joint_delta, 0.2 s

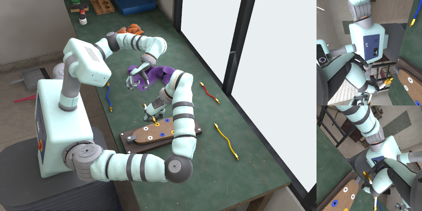R joints 108 63 -51 104 -89 144 26, 404 -142 208, 0 17 -99, -100 1 0, 3, tips 16 28 90, 15 48 92, 5 38 53. L joints 99 56 -49 101 -58 106 27, 408 37 202, -17 -71 -68, 98 -8 -16, 23, tips 13 -15 91, 13 -64 91, 5 -37 63. Torso joints 98. Base. Camera 149 -820 1084, 25 62 -74, 93 -38 0

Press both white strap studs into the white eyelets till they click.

R500499501500501499502497t501510495i502489494m500500500 L436464504481539483438501t500500500i500500500m500500500 B500500500
